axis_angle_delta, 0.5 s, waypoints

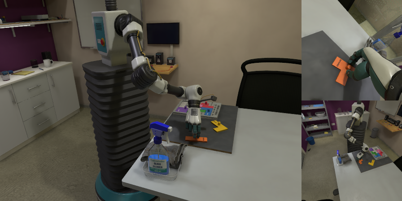R 134 -560 47, 1 1 -100, -71 -70 -1, 22, tips 15 28 124, 24 64 126, 7 66 125, -10 41 66, -21 39 59. Base. Camera -603 -1260 664, 51 77 -38, 82 -57 -5

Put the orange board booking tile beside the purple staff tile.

position: 0.0 0.0 -1.1; rotation: -0.95 0.29 0.09 0.4; gripper: 0.4; thumb: 0.0 0.8 0.0; index: 0.0 -1.1 0.0; middle: 0.0 -1.0 0.0; ring: 0.0 0.0 0.0; little: 0.0 0.1 0.0
base: 0.0 0.0 0.0
